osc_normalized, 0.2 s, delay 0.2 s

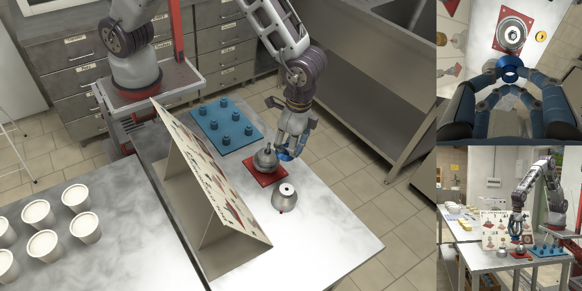R 763 253 1019, 6 3 -100, -37 93 0, 20, tips 19 -16 146, 18 20 146, -18 6 147, -18 -5 147. Base. Camera 1151 -187 1657, -58 32 -75, 49 87 -1

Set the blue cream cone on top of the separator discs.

[-0.047, -0.012, -0.017, 0.000, 0.000, 0.000, 0.91, 0.000, 0.000, 0.000, 0.000, 0.000, 0.000, 0.000, 0.000, 0.000, 0.000, 0.000, 0.000, 0.000, 0.000, 0.000]
